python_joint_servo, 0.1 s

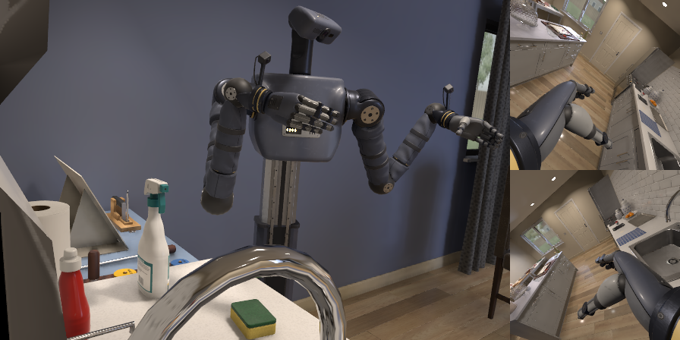R joints 30 7 -2 137 56 -90 68, 441 -37 503, -3 94 -33, 100 6 7, 96, tips 15 -12 123, 21 106 124, 4 106 125, -13 107 122, -28 104 102. L joints -22 24 102 131 86 -89 59, 224 545 468, 86 -37 -34, -38 -92 4, 96, tips 15 12 123, 21 -106 124, 4 -106 125, -13 -107 122, -28 -104 102. Torso joints 866. Base. Camera 1383 -356 535, -97 17 -17, 16 99 7
right.servo_j([0.518, 0.118, -0.029, 2.395, 0.975, -1.569, 1.180])
right.gripper.move(0.096)
right.move_thumb(0.015, -0.012, 0.123)
right.move_index(0.021, 0.106, 0.124)
right.move_middle(0.004, 0.106, 0.125)
right.move_ring(-0.013, 0.107, 0.122)
right.move_little(-0.028, 0.104, 0.102)
left.servo_j([-0.389, 0.413, 1.785, 2.282, 1.508, -1.548, 1.033])
left.gripper.move(0.096)
left.move_thumb(0.015, 0.012, 0.123)
left.move_index(0.021, -0.106, 0.124)
left.move_middle(0.004, -0.106, 0.125)
left.move_ring(-0.013, -0.107, 0.122)
left.move_little(-0.028, -0.104, 0.102)
torso.move(0.866)
base.move(0.000, 0.000, 0.000)

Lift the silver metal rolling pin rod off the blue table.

right.servo_j([0.516, 0.118, -0.028, 2.410, 0.975, -1.575, 1.188])
left.servo_j([-0.391, 0.410, 1.800, 2.280, 1.520, -1.553, 1.028])
base.move(0.021, 0.000, 0.000)
